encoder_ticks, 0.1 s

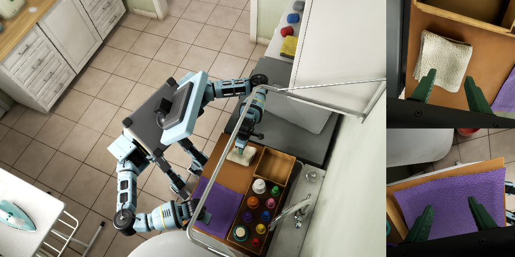R joints 132 44 -96 103 -81 90 -48, 515 -219 94, 0 0 -100, -96 -27 0, 60. L joints 118 51 -72 121 98 -96 89, 437 192 121, 5 -14 -99, 29 -94 14, 50. Torso joints 362. Base. Camera 879 -318 1596, -43 25 -87, 72 68 -16
3554,2554,958,3215,1126,3077,1500,60,3395,2625,1230,3430,3160,950,3060,50,362,0,0,2048

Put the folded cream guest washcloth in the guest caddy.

3554,2554,958,3214,1126,3077,1499,60,3395,2619,1226,3428,3158,947,3062,50,362,0,0,2048
